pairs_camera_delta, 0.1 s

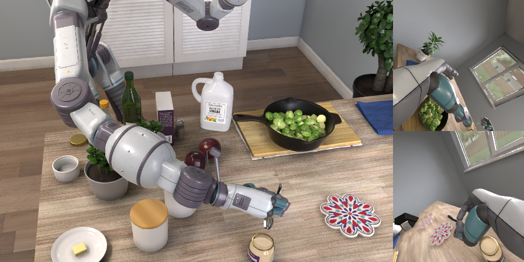R 221 183 1180, 67 9 74, 67 37 -65, 0, tips 24 45 133, 28 65 136, 9 55 88. L 331 -533 1633, -15 71 -68, -99 -15 6, 119, tips 21 13 152, 30 -130 154, 6 -130 154. Camera 1067, 2 -80 -61

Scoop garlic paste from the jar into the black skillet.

R: position x=-3 y=+13 z=+6 rotation rx=+3.8 ry=+1.7 rz=-2.8 thumb thumb_x=+1 thumb_y=+3 thumb_z=-1 index index_x=+1 index_y=-3 index_z=-1 middle middle_x=+0 middle_y=+0 middle_z=+0 | L: position x=+0 y=+0 z=+0 rotation rx=-0.1 ry=+0.0 rz=+0.0
